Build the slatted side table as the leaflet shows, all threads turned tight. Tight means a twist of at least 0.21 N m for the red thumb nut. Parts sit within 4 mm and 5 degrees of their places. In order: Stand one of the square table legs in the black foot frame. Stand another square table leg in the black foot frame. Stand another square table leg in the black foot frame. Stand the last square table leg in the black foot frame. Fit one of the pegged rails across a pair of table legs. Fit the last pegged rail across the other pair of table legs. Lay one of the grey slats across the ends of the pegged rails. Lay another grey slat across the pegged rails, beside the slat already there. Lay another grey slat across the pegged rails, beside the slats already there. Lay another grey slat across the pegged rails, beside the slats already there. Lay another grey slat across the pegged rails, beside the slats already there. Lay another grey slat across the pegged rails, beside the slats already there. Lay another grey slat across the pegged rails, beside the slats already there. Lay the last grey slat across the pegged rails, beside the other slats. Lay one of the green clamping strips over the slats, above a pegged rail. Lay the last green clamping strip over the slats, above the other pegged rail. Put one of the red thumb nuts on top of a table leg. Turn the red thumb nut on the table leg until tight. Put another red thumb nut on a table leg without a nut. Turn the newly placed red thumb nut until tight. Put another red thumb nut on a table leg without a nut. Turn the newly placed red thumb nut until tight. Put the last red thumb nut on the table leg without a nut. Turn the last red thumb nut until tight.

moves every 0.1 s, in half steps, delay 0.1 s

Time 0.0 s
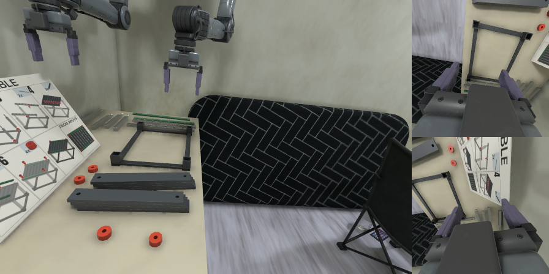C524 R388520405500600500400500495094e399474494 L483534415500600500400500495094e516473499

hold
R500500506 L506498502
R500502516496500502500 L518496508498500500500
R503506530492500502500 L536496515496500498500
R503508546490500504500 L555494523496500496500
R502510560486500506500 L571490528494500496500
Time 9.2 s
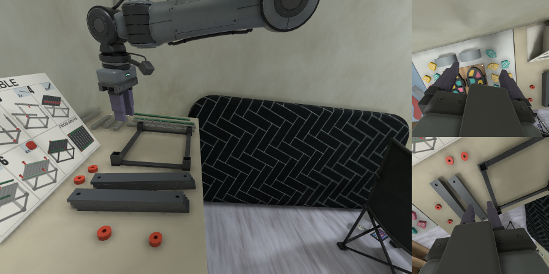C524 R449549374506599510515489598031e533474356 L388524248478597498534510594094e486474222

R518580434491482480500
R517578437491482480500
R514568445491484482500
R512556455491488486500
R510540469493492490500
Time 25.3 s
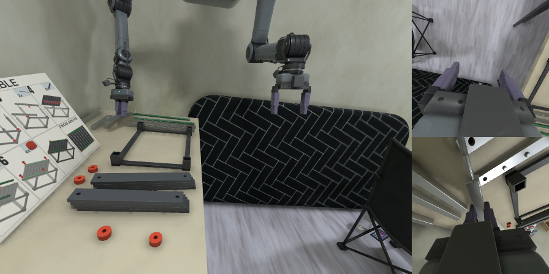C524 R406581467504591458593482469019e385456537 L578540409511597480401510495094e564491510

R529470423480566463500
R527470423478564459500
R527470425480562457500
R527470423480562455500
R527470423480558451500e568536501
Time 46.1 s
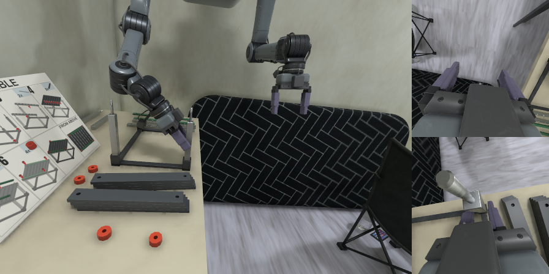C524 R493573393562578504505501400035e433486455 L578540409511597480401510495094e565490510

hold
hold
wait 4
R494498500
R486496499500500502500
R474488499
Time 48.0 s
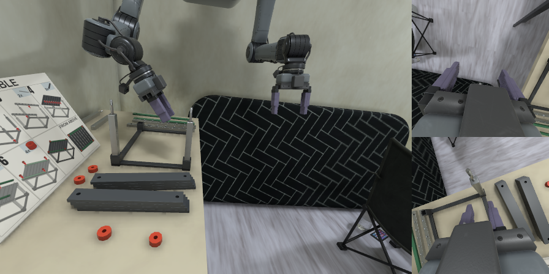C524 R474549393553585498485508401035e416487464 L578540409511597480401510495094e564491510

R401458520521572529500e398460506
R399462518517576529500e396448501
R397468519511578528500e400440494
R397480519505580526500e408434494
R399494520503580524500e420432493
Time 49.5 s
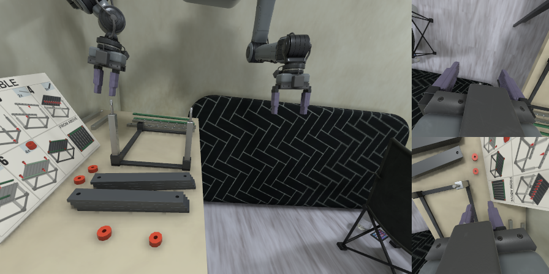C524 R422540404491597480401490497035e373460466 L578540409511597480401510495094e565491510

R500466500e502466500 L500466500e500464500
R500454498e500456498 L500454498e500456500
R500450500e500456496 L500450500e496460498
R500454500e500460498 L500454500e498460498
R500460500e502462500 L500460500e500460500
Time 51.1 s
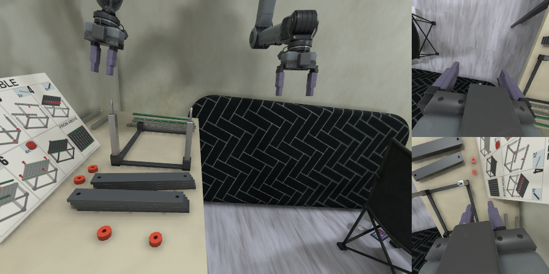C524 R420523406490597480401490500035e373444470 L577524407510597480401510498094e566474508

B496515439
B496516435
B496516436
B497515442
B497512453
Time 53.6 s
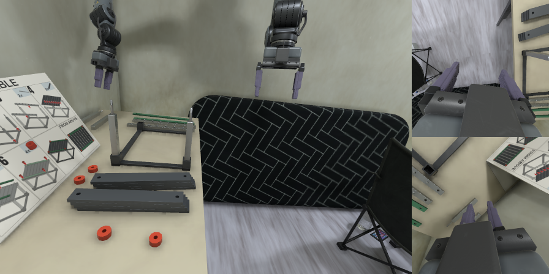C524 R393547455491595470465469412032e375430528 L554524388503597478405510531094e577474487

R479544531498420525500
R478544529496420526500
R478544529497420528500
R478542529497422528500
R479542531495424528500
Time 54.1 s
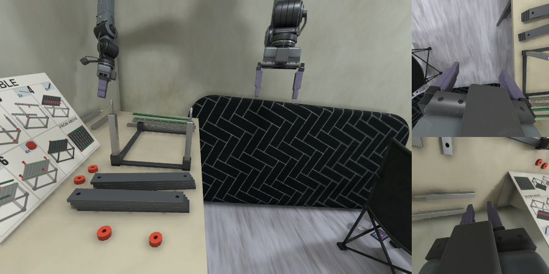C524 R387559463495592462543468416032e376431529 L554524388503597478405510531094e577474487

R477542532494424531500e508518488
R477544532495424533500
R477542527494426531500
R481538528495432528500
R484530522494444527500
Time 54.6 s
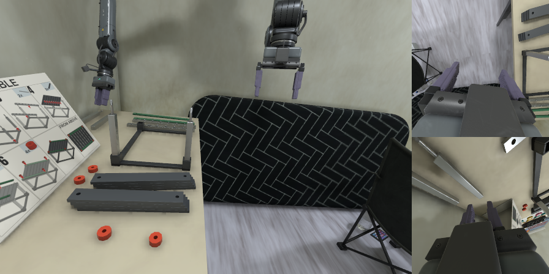C524 R381571472499589455594485469032e378437526 L554524388503597478405510531094e577474487

R489522516495460519500
R494514511498476512500
R495506504498488505500
hold
hold
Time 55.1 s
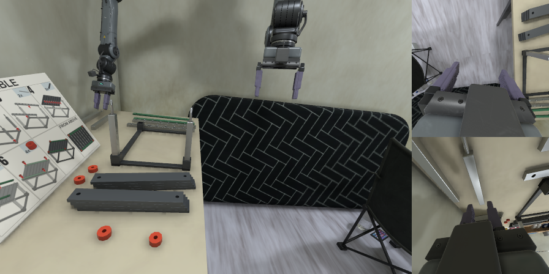C524 R378577475501588452600500503032e381441525 L554524388503597478405510531094e577474487

hold
hold
hold
R501514502
R499528503
R501542502500502500500
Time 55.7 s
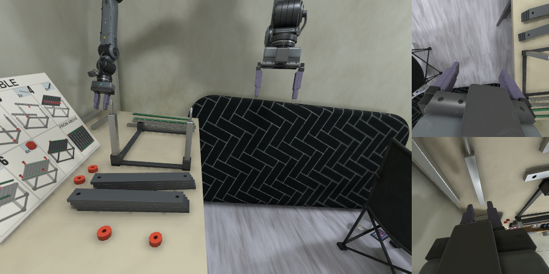C524 R378578476501588452600500503032e382443524 L554524388503597478405510531094e577474487

R499552503
R502548504
R502538504
R496530502
R498526501
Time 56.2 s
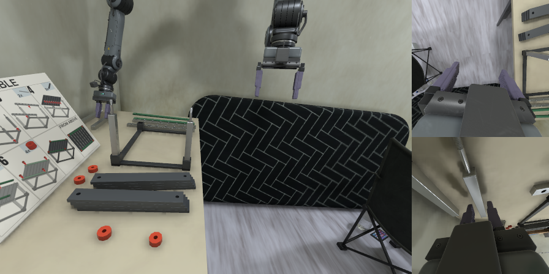C524 R378590476501588452600500502032e393455520 L554524388503597478405510531094e577474487

R500518500
R500512500
R500506500
hold
hold
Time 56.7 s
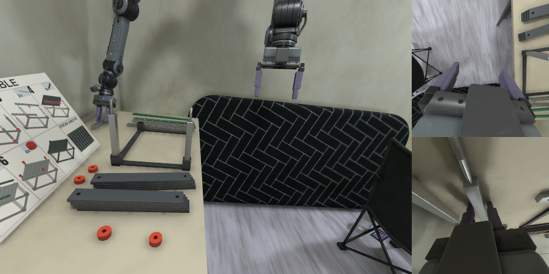C524 R378594476501588452600500502032e400460517 L554524388503597478405510531094e577474487

R500500500502500499469
hold
hold
hold
hold
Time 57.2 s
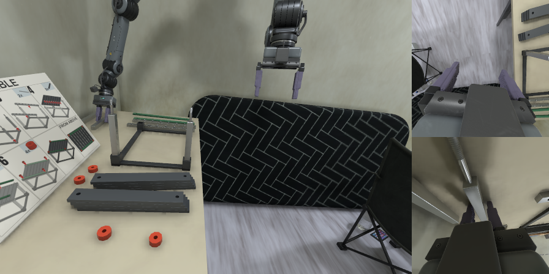C524 R378594476501588452600500502032e399460517 L554524388503597478405510531094e577474487

hold
hold
hold
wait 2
R500494500
R500488500500502500500
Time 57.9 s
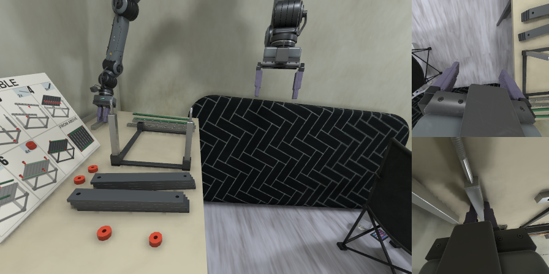C524 R378594476501588452600500502019e399460517 L554524388503597478405510531094e577474487

R502482499498508496500
R512476497495518489500
R523470497492530482500
R529468496491542473500
R536468493489554464500
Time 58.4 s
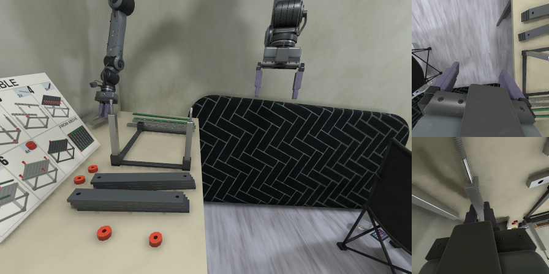C524 R381588476501586449598489484019e393454522 L554524388503597478405510531094e577474487

R544470490486562458500
R545472489487562455500
R544470490488562453500
R542468491488560453500
R546470491488558451500
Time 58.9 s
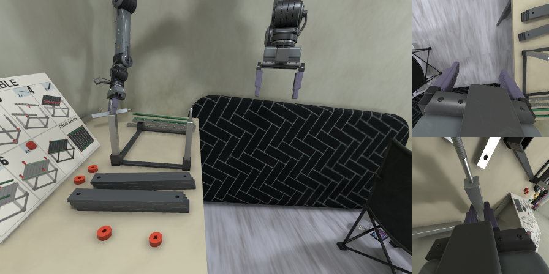C524 R393579473502579438561450439019e392451533 L554524388503597478405510531094e577474487

R548472490487558449500
R546472491488558446500
R544470492487556445500
R543468493487554445500
R544470492489552444500e518502527
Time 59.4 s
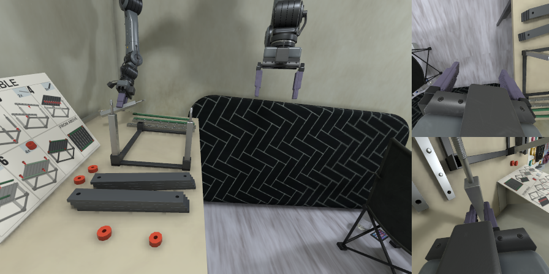C524 R406571471503569428491428431019e397451543 L554524388503597478405510531094e577474487

R546470491488550442500
R545470489487548440500
R546470491488546438500
R544472492488546438500
R543474493490544437500
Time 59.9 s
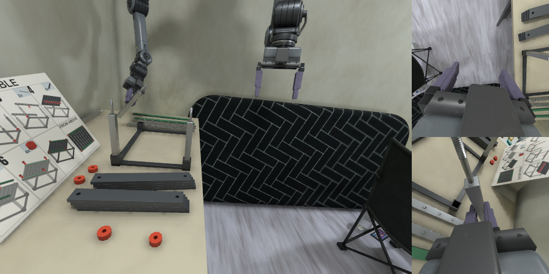C524 R418563468504559419426447458019e403452551 L554524388503597478405510531094e577474487

R543482493490540437500
R540490492490536441500
R534498494490530452500
R524502496493522464500
R514506498497512477500
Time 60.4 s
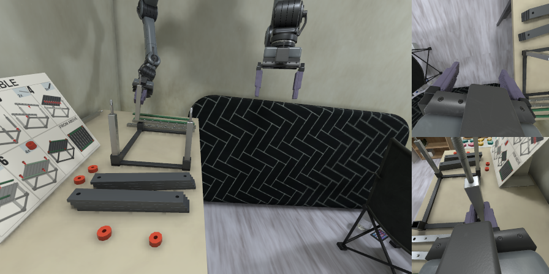C524 R429560466504549413401493491019e414455557 L554524388503597478405510531094e577474487

R506506499498504490500
R502504499
hold
R500500500
hold
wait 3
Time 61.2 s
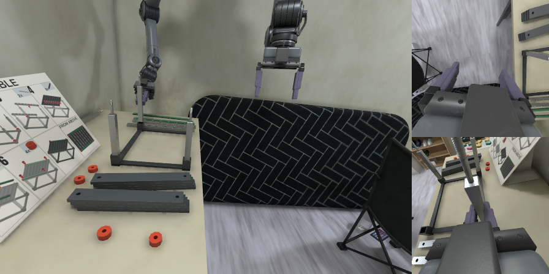C524 R430561466505547412400500495019e418457557 L554524388503597478405510531094e577474487

R500502500
R498506501500502500500
R498508501
R500510500
R500510500
R500512500
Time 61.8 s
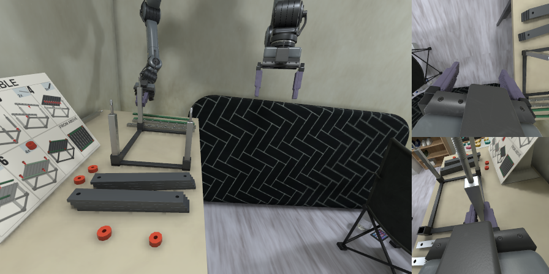C524 R430563466504547412400500496019e419458556 L554524388503597478405510531094e577474487

R500512500
R500510500
R500510500
R500510500
R500512500
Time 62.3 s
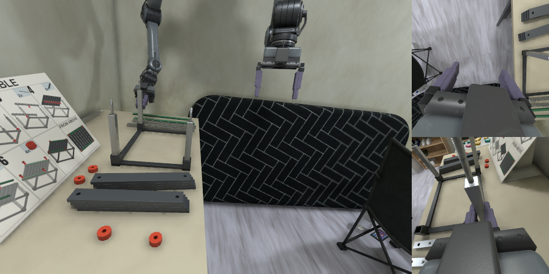C524 R430566466504547412400500496019e421460554 L554524388503597478405510531094e577474487

R500512500
R500510500
R500510500
R500510500
R500510500
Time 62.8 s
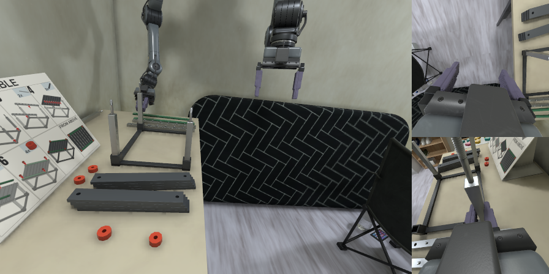C524 R430569466504547412400500496019e422462552 L554524388503597478405510531094e577474487

R500508500
hold
hold
R500500500500500500515
hold
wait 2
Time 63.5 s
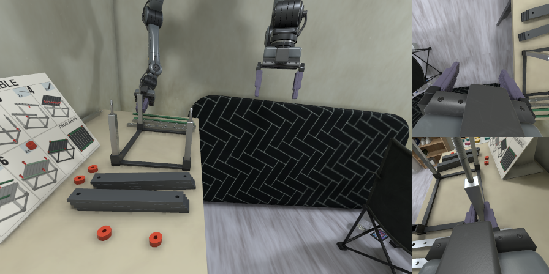C524 R430570466504547412400500496019e423463551 L554524388503597478405510531094e577474487

hold
hold
hold
hold
hold
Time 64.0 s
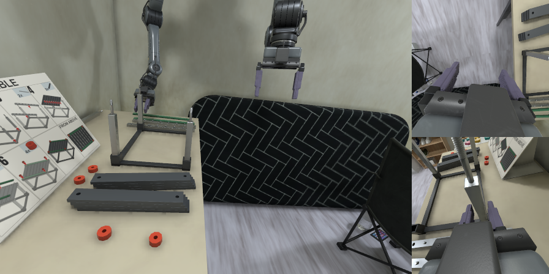C524 R430570466504547412400500496034e423463551 L554524388503597478405510531094e577474487

hold
hold
hold
hold
R499498507
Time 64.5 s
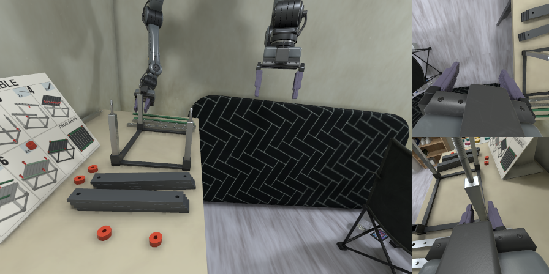C524 R430570466504547412400500496034e423463551 L554524388503597478405510531094e577474487

R499492513
R498486525
R495482535502498504511
R486480539502494514500
R477484538504488524500
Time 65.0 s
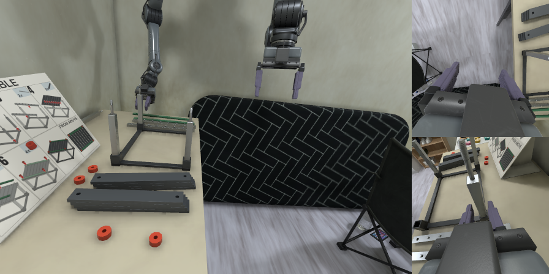C524 R429568471504548412400499495034e422460555 L554524388503597478405510531094e577474487

R464492528507480541500
R451500519509472555500
R443506509512464564500
R440510506515460570500
R438510507515458570500
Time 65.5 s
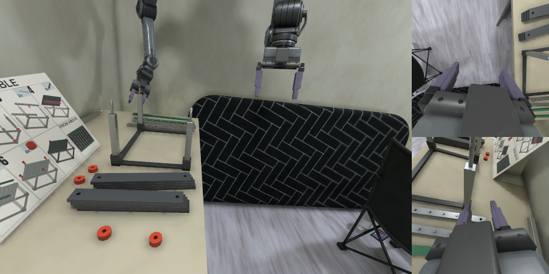C524 R419566478501555417413459472045e411454557 L554524388503597478405510531094e577474487

R439510509514456568500
R436510508516454567500
R438510507518454566500e454484470
R440510506520452566500e457482471
R438508507521450563500
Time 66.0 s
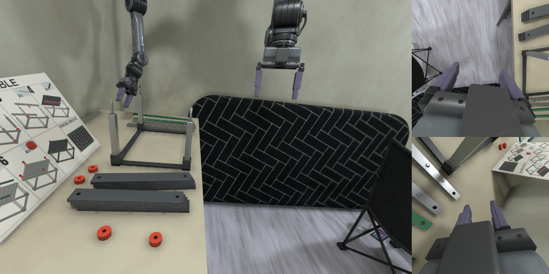C524 R401569480495566425473427437045e399449550 L554524388503597478405510531094e577474487

R439510509522448560500
R439510509521446559500
R440510508523444558500
R439508509525444557500
R438508507526442554500
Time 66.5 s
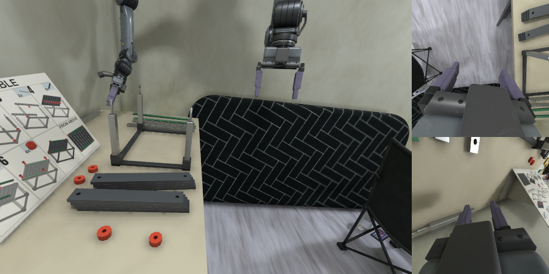C524 R384572483489576435548447430045e390445543 L554524388503597478405510531094e577474487

R439510509527440552500
R439510509526438550500
R440508508527440547500
R447506508525446542500
R453506507521452534500
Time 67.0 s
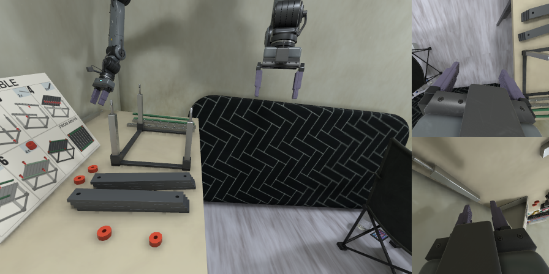C524 R367574485483583447594497466045e384442535 L554524388503597478405510531094e577474487

R467506505517466523500
R479504502511478515500
hold
R498500501
R502500499500500500500
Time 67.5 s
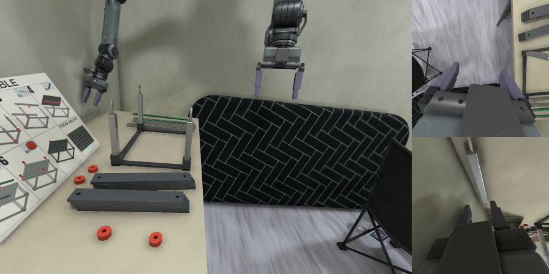C524 R359575486480586453598520495045e383441532 L554524388503597478405510531094e577474487

hold
hold
hold
R500512500
R501528502
R501542502
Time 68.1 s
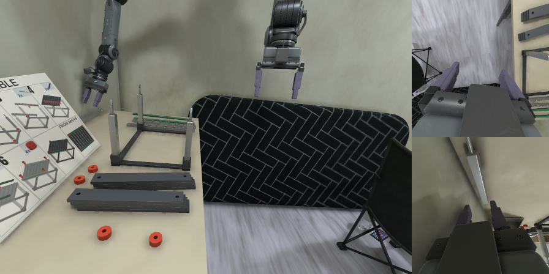C524 R359577486480586453598520495045e383442531 L554524388503597478405510531094e577474487

R499550503
R499548503
R501540502
R498530501
R500524500
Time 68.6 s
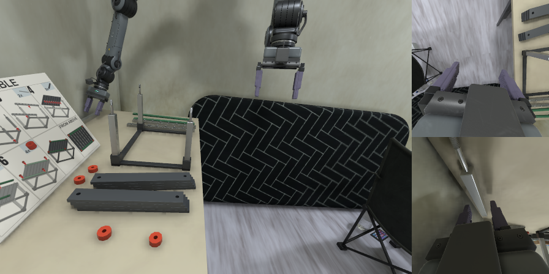C524 R359589487480586453598520495045e395456526 L554524388503597478405510531094e577474487

R500518500
R501512502
R499506503
hold
hold
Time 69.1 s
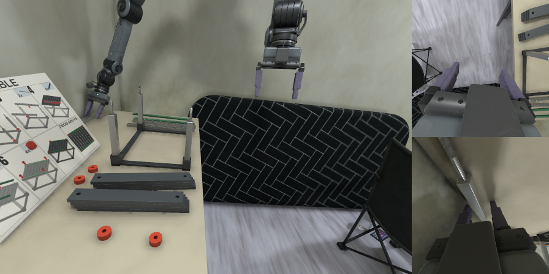C524 R359593487480586453598520495045e403462522 L554524388503597478405510531094e577474487

R499500498500500500460
R500500500500500500460
R500500500500500500460
R500500500
hold
R502500499500500500471
hold
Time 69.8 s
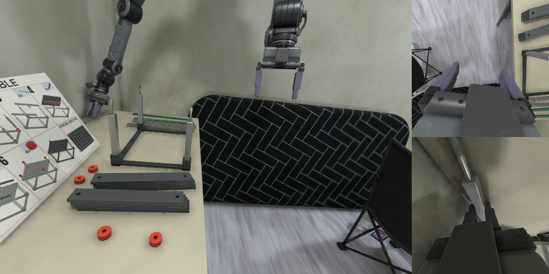C524 R359592487480586453598520495022e403462521 L554524388503597478405510531094e577474487

hold
hold
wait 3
R500498500
R502490499
R510478498498506496500
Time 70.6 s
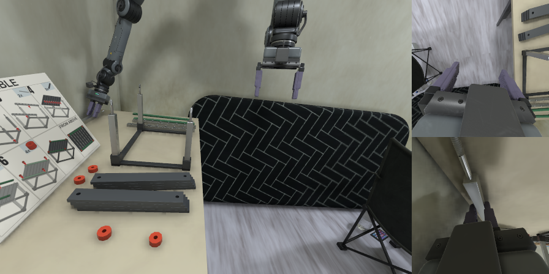C524 R359592487480586453598520495020e401461522 L554524388503597478405510531094e577474487

R522462499494512492500
R539446499489522485500
R558438493483532477500
R573434488480540469500
R586432487479544466500
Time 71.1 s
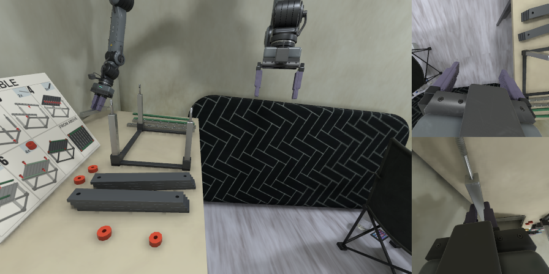C524 R367581486481585450597508478019e388447533 L554524388503597478405510531094e577474487

R590430487478546464500
R590430487479546461500
R590430487478546459500e489468524
R590432487478546459500
R591432489480544459500
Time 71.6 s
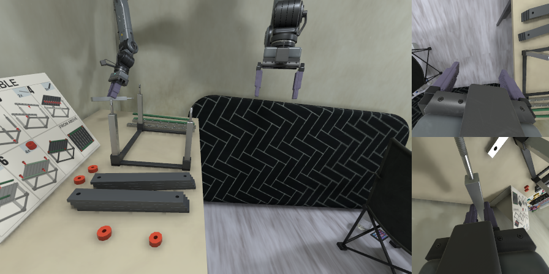C524 R391561483486580441574469441019e383435543 L554524388503597478405510531094e577474487

R590430487482544458500
R588430488481544456500
R588432488481542456500
R589432490483540455500
R588432488482540453500
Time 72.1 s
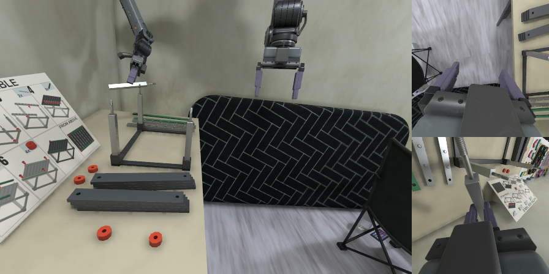C524 R416542480490573433525436427019e383431549 L554524388503597478405510531094e577474487

R590434487484540453500
R593440488483540451500
R593456488484540448500
R594478490484538448500e553546521
R593508488486536447500
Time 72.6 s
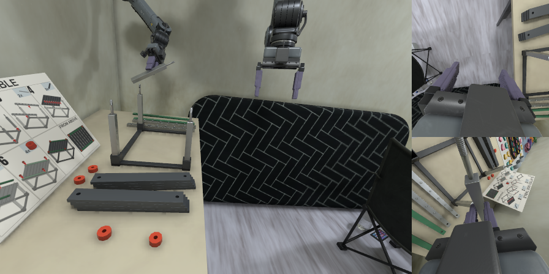C524 R441525477495566425464429440019e391436556 L554524388503597478405510531094e577474487

R593536488486534447500
R587558491489532448500
R584570492489530450500
R578574490490528452500
R579576492492526451500
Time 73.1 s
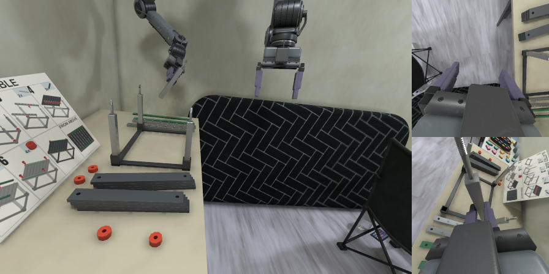C524 R466536474500557418418452468019e413453559 L554524388503597478405510531094e577474487

R576576494494526450500
R571572493493524453500
R560562494494518461500
R544550496496514471500
R525534498499508483500
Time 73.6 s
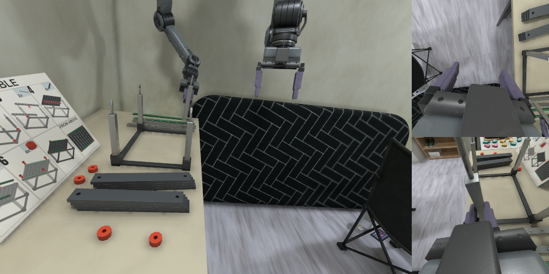C524 R486556471504549413401491491019e440465555 L554524388503597478405510531094e577474487

R513520499501504491500
R503508501
hold
hold
hold
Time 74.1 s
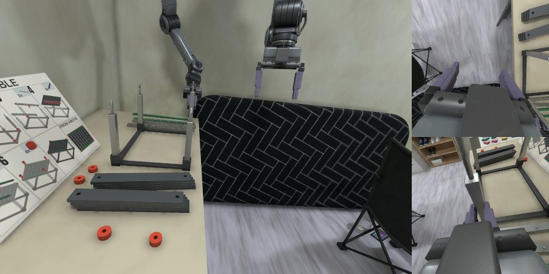C524 R490561471504548412400500495019e446467552 L554524388503597478405510531094e577474487

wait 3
R500502500
R499506498
R499510498498500501500
R499510498
R500510500
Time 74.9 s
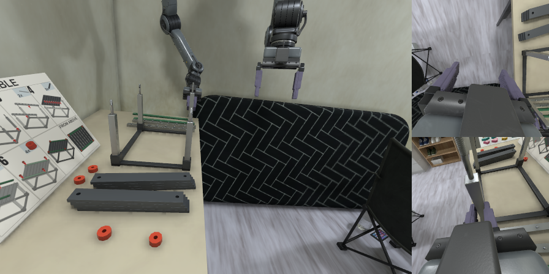C524 R490562471504548412400500495019e447467551 L554524388503597478405510531094e577474487

R500510500
R500512500
R500510500
R500510500
R500512500
